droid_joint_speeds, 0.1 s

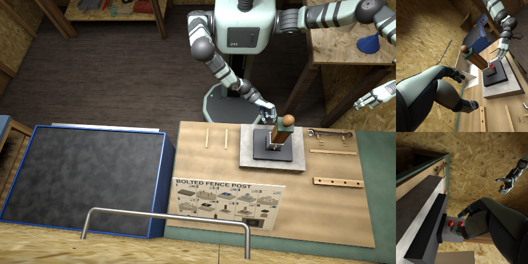R joints 118 -7 38 112 -19 53 -100, 483 149 147, 79 18 -58, 3 94 34, 13, tips 12 22 105, 13 57 106, 5 37 63, -8 34 55. L joints 154 52 10 58 -2 -83 -80, 506 436 373, 12 -22 -97, -47 84 -25, 57, tips 12 -5 104, 20 -74 105, 6 -74 105, -9 -33 55. Torso joints 708. Base. Camera 960 -54 1136, -38 -12 -92, -10 99 -9

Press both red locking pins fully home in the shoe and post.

[0.29, 0.71, -0.24, 0.45, -0.17, -0.55, 0.04, 0.66, -0.004, -0.036, 0.000, -0.001, 0.034, 0.002, 0.000, 0.000, 0.000, 0.000, 0.000, 0.000, 0.00, 0.00, 0.00, -0.01, 0.00, -0.01, 0.00, 0.29, 0.000, 0.000, 0.000, 0.000, 0.000, 0.000, 0.000, 0.000, 0.000, 0.000, 0.000, 0.000, -0.001, 0.000, 0.000, 0.00]
